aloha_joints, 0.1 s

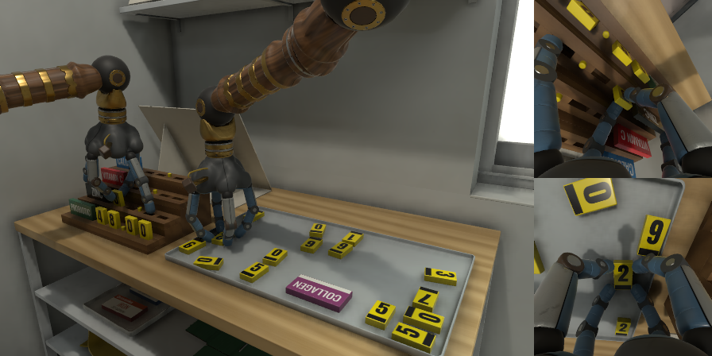R joints 22 58 -104 72 61 -69 22, 671 -35 21, 0 0 -100, 79 61 0, 44, tips 0 -32 178, 32 1 178, 0 32 178, -31 -1 178. L joints 46 34 -74 88 23 -98 14, 680 255 89, 7 15 -99, -97 25 -3, 11, tips 0 16 178, 119 0 176, 0 -14 178, -119 0 175. Torso joints 541. Base. Camera -33 -386 377, 91 32 -28, 32 -95 -2
[0.804, 0.585, -1.295, 1.544, 0.396, -1.712, 0.248, 0.06, 0.000, 0.016, 0.178, 0.119, 0.000, 0.176, 0.000, -0.014, 0.178, -0.119, 0.000, 0.175, 0.381, 1.007, -1.807, 1.251, 1.067, -1.205, 0.380, 0.23, 0.000, -0.032, 0.178, 0.032, 0.001, 0.178, 0.000, 0.032, 0.178, -0.031, -0.001, 0.178, 0.541, 0.000, 0.000, 0.000]

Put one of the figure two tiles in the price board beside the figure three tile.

[0.799, 0.587, -1.293, 1.538, 0.397, -1.708, 0.247, 0.12, 0.000, 0.016, 0.178, 0.120, 0.000, 0.175, 0.002, -0.027, 0.184, -0.119, 0.000, 0.174, 0.382, 1.005, -1.808, 1.253, 1.065, -1.201, 0.382, 0.15, 0.000, -0.027, 0.176, 0.026, 0.000, 0.176, 0.000, 0.025, 0.175, -0.025, 0.000, 0.175, 0.541, 0.000, 0.000, 0.000]
